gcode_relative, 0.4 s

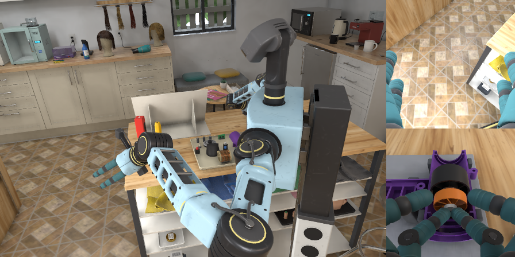R 157 -744 75, -78 -44 -44, -49 87 0, 30, tips 19 -23 109, 19 23 109, -19 8 131, -19 -8 131. L 464 277 315, 75 -25 -61, -32 -95 0, 112, tips 19 66 131, 19 -66 131, -19 -66 131, -19 66 131. Base. Camera -3 841 793, 32 -83 -46, -94 -34 -6

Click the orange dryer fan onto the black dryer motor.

T1 G91 G1 X-4.7 Y-2.4 Z0.4 A0.0 B0.0 C0.0 S30.1
T1 M100 (ring) 0.0 -1.0 1.1
T2 G91 G1 X0.0 Y0.4 Z-0.1
M100 (base) 0.1 0.1 0.0
